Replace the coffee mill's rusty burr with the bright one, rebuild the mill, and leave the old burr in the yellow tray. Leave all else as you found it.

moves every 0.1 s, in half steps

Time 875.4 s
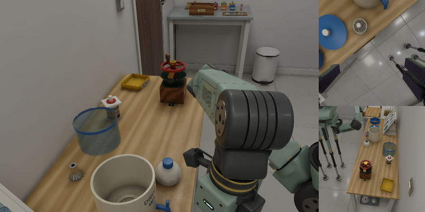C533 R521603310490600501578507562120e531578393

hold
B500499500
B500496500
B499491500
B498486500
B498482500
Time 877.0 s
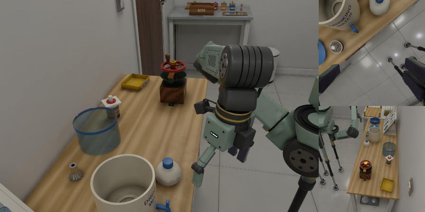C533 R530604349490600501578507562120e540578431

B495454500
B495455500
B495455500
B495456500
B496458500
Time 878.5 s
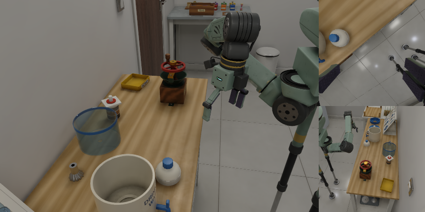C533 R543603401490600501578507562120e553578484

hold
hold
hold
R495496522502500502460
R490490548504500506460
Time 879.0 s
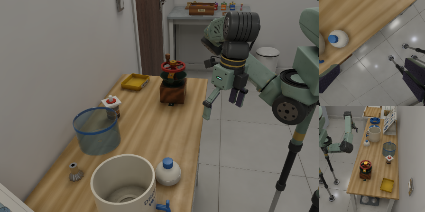C533 R543603403490599502578507562119e554578485

R482484577506500508460e554496550
R479482595510500510461e570494560
R477478607512502512500e592486565
R477478609512502514500e604484561
R475478611512500514500e610484553
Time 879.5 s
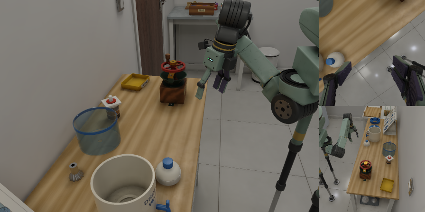C533 R537598428481598510578509562079e573577500

R476480613512500512500e603492545
R475480609512500512500e599494535
R475478611512502514500e595498529
R475478609512502514500e573512526
R473480611512500514500e557522524
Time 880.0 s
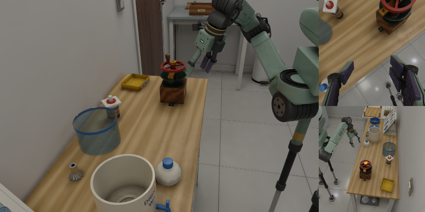C533 R531593457470593520577511563075e597577510

R473482611512500512500e555522522
R475482611512502514500e555520518
R475482609512502514500e552518514
R473484611512500514500e556512508
R473486609512500514500e548514507
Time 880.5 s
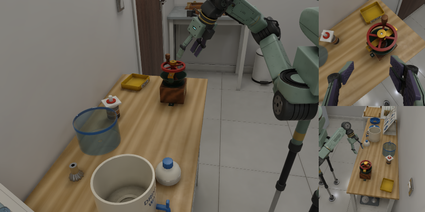C533 R525588486461587529575513564075e612582514

R475488605510500514500
R481496581508500510500
R486504554506500506500
R491504526504502504500
hold
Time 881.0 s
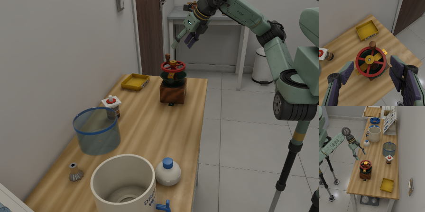C533 R521587505455582534575514565075e617586516

hold
hold
R496506500490512500460
R490512502476526499500
R484518504464544495500
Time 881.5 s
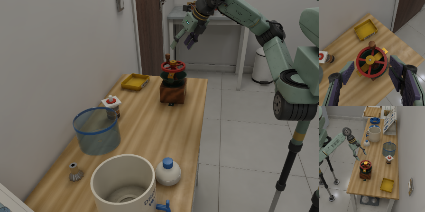C533 R520588505458585532580518557070e615586516

R482520507458556491500
R480524507456566487500
R480526507458568485500
R480526507461570483500
R480526507465572481500
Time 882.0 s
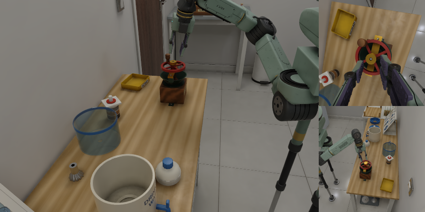C533 R515595506482597514598519496035e603580513

R482526505471568479500e446496488
R484526504477560481500
R488528504486542486500
R494530502494522492500
R498534500498510496500
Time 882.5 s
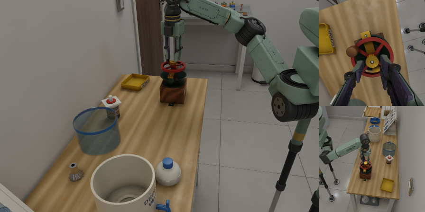C533 R512602508500600500587500451035e593581511

R500532500500502500484
R500522500
hold
hold
hold
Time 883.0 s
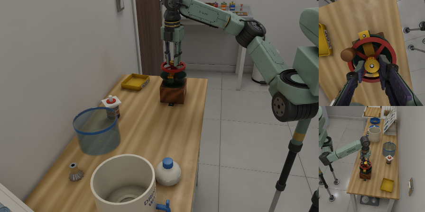C533 R512606507500600500587500450028e594583512

hold
hold
hold
R500500502500456500500
R500500502500412500500e500500500
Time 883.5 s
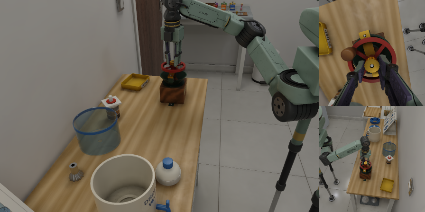C533 R512606507500600500591500459028e593583512

R500500502500392500500
R498500502500390500500e500498500
R498498502500388500500e500498500
R498498502500388502500e500498500
R496498502500388502500e502496498
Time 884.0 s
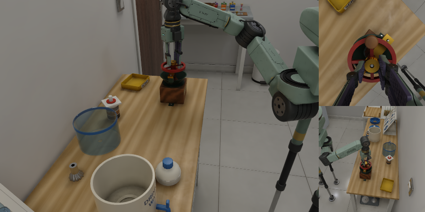C533 R512606507500600500585500553028e594583512

R496498502500390502500
R496498502500390502500e500500500
R496498500500386502500e502496498
R496498500500386502500
R494498500498390502500e500496498
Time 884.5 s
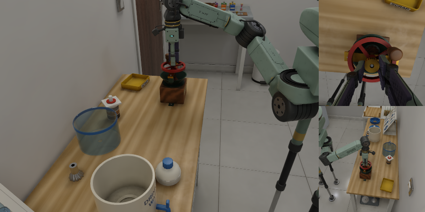C533 R512606508501600500503500600028e593583512

R494498500498388502500
R494496498498388502500e502496498
R496496498498388502500e502498500
R496496498498386502500
R496496498498388502500e500500500
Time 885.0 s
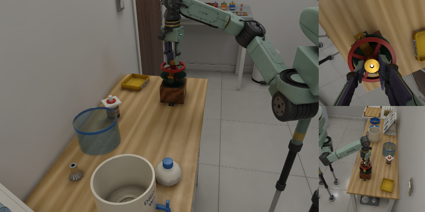C533 R512606508501600500418500558028e593584513

R496496496498388502500e500498498
R496496496498388502500e498502500
R498496496498386502500e500500500
R498496496498388502500
R498496496498386500500e502492496
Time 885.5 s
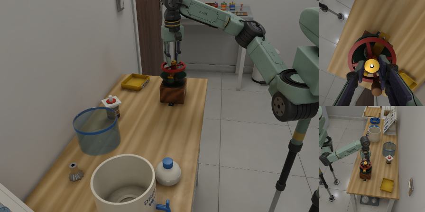C533 R512606508500600500407500463028e593584513

R498494496498390500500
R500494496500390502500
R500494498500388502500e492514504
R500494498498394500500e496504500
R500494498498432500500
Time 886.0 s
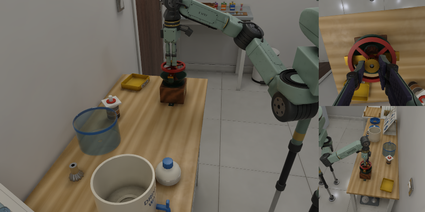C533 R512606508500600500477500403028e592585513

hold
R502494498500496500500
hold
R502494500500500500510
R502494500500500500507
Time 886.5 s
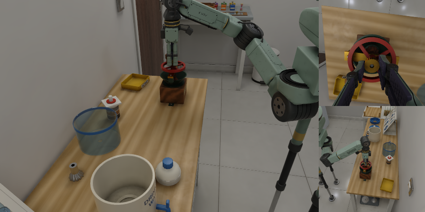C533 R512606508500600500489500401029e592585513

hold
hold
R498502500500508500500
R500502500500546500500
R500500500500588500500
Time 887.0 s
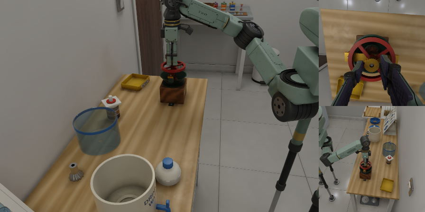C533 R512605508500600500477500403035e593584513

R500500500500612500500
R500500500500614500500
R500502500500616500500
R500500500500618500500e508484494
R500500500500616500500e502496498
